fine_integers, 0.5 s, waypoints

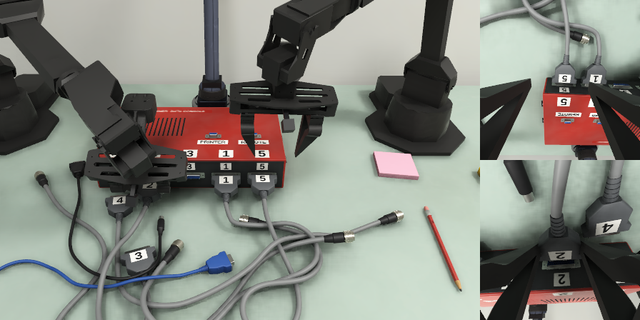R 314 -97 40, -50 0 -87, -1 -100 1, 40. L 326 116 134, -15 -3 -99, 1 -100 3, 64. Camera 833 50 480, -81 2 -59, 1 100 1
31357,-9705,4004,30307,-177,-8111,3986,32639,11625,13389,31020,70,-2301,6354

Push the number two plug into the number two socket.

31183,-9709,4021,30304,-165,-8106,3593,32637,11625,13381,31019,69,-2298,6317
